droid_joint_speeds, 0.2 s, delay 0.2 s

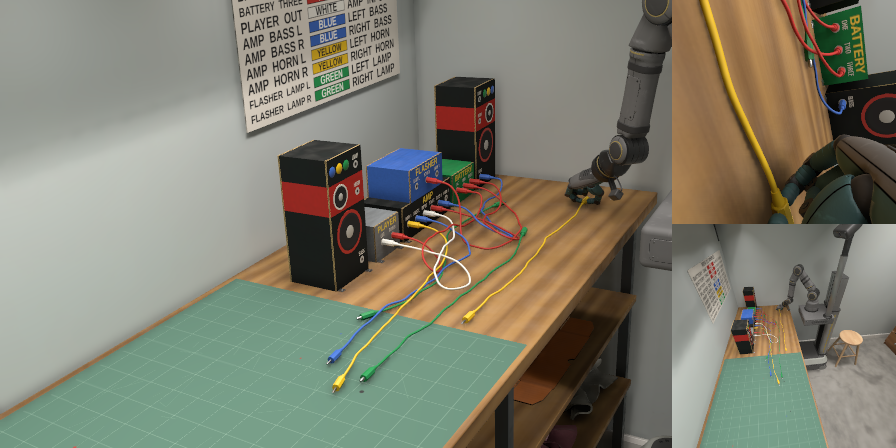R joints 33 33 6 140 9 -42 -49, 388 -192 0, 4 -52 -86, 100 1 4, 2, tips 14 28 89, 16 49 90, 6 36 57. Torso joints 547. Base. Camera -145 1584 664, 54 -77 -35, -83 -55 -7

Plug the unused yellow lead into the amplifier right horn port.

[-0.05, -0.35, 0.01, 0.12, 0.10, 0.23, -0.04, 1.00, 0.000, -0.008, 0.004, 0.000, 0.010, 0.004, 0.000, 0.000, -0.008, 0.000, 0.000, 0.000, 0.00]
